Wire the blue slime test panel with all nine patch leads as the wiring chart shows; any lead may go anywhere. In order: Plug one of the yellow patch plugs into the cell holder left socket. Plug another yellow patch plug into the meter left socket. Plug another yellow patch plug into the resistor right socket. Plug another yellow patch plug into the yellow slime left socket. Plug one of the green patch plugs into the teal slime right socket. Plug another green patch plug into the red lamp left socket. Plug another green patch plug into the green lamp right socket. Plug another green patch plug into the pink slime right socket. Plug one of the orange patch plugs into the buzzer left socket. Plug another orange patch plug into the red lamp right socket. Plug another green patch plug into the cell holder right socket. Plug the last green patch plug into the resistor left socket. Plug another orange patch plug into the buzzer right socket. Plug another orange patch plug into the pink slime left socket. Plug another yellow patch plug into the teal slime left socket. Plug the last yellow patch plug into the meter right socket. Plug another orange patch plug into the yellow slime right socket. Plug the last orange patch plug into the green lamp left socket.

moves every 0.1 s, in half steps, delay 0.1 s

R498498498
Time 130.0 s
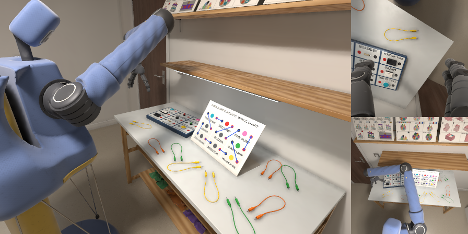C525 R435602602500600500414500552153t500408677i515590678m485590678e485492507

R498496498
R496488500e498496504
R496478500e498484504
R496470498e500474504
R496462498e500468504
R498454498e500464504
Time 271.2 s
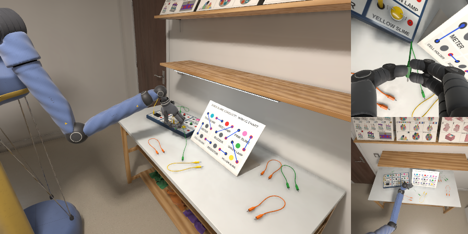C525 R508645523541591507581467452002t500486659i515509660m485510660e367631476

R539496622531542470500
R539496620533540472500
R540498616533538472500e488492602
R542500602533532474500e479490611
R548506579532528480500e475486612
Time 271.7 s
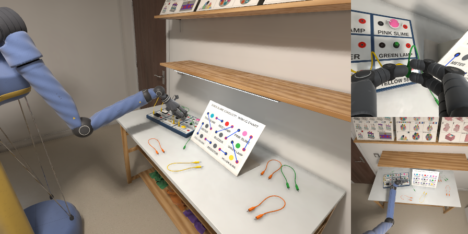C525 R521644558567574509544471415002t500486659i515509660m485510660e368628497

R556514546529520487500e485482594
R563520519525514491500e499480573
R568526494524510495500e512478553
R568530482522506499500
R562528477518504500500
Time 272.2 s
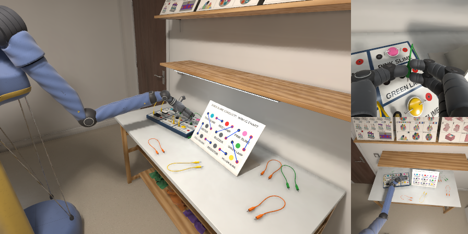C525 R538650566574566515528490405002t500486659i515509660m485510660e369623515

R552524480514502500500
R537516486510502501500
R523508489508500501500
R509502495504500500500
hold
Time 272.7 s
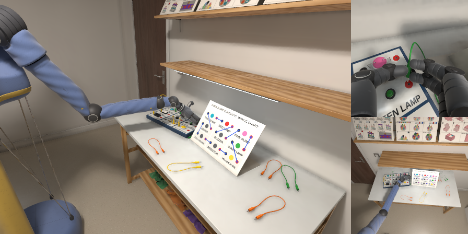C525 R549655563574565520526500403002t500486659i515509660m485510660e374619518

hold
hold
R500506496
R500516496
R498516496
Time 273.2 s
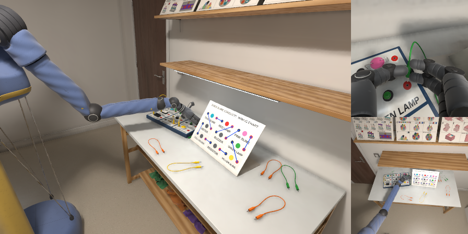C525 R550657563574564520526500403002t500486659i515509660m485510660e374619518

R496510497
R492506497
R490506497
R490506497
R487506495
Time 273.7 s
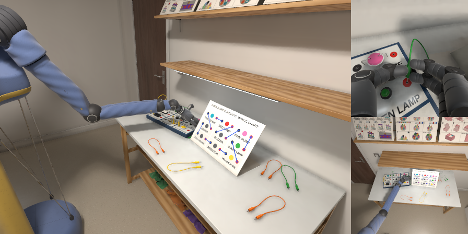C525 R548660562574564520526500403002t500485659i515509661m485510660e373620518

R490502497
R492500497
R488498497
R486496498498500500500
R482496498496500498500
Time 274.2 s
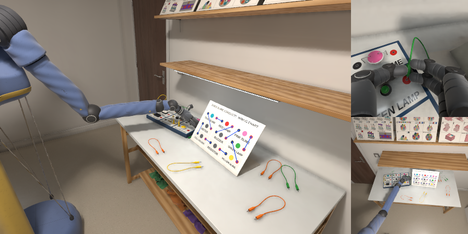C525 R547660562574564520526500403003t500485659i515510660m485510661e371621518

R479494496496500500500
R477494495495500505500
R477496495491500511500
R477498497488500520500
R481500496489500525500
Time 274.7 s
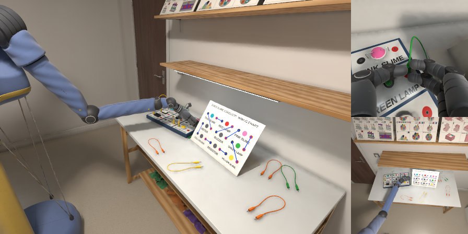C525 R543658561570570515526495404000t500485659i515509660m485506658e372621516

R488498497490502533500
R496496498491502539500
R500492500493502543500
R500494500495502545500
R500498498495502543500
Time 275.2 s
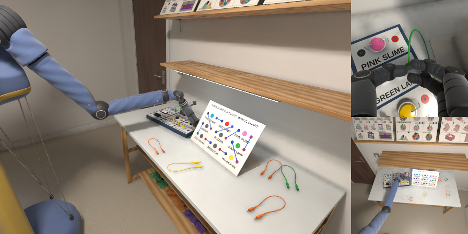C525 R541658561543590509526498403000t500485659i515509659m485506658e391610516

R502500498495500541500
R498506496495500527500
R496512497
R494514497500500504500
R493514495
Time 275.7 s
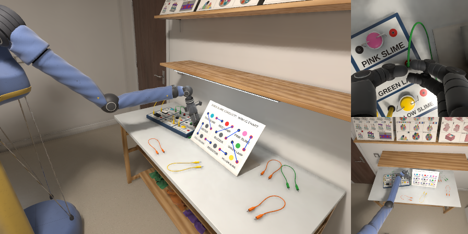C525 R541659561526596507526500403000t500485659i515509658m485506658e403602516

R497516494
R502514498
R502510500
R502510500
R500510502
